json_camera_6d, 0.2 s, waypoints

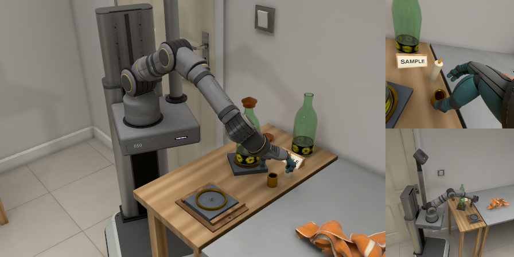R 245 116 1205, 8 64 76, 99 4 -14, 59, tips 13 4 104, 20 75 106, 5 75 105. Base. Camera 774, -4 -87 -50
{"arm": {"position": [0.245, 0.116, 1.205], "rotation": [0.124, -0.764, 0.634, 0.989, 0.044, -0.140], "gripper": 0.059, "thumb": [0.013, 0.004, 0.104], "index": [0.020, 0.075, 0.106], "middle": [0.005, 0.075, 0.105]}, "base": [0.000, 0.000, 0.000]}

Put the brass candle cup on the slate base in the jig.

{"arm": {"position": [0.243, 0.132, 1.215], "rotation": [0.124, -0.764, 0.634, 0.989, 0.044, -0.140], "gripper": 0.049, "thumb": [0.013, 0.009, 0.104], "index": [0.020, 0.071, 0.106], "middle": [0.005, 0.070, 0.105]}, "base": [0.000, 0.000, 0.000]}
